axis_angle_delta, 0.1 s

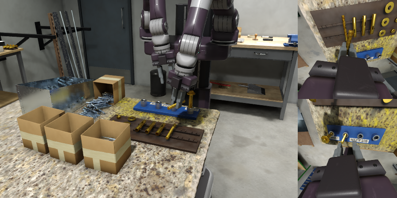R 360 0 165, -2 17 -99, 22 -96 -17, 32. L 514 87 128, 2 -17 -99, -31 -94 15, 10. Base. Camera 1328 311 509, -85 -35 -39, -37 93 -2

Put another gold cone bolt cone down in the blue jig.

right position: 1.8 -3.8 2.3; rotation: 0.93 0.12 -0.34 13.4
left position: -2.7 -3.2 2.4; rotation: -0.49 -0.19 -0.85 20.5; gripper: 0.0
base: 0.0 0.0 0.0
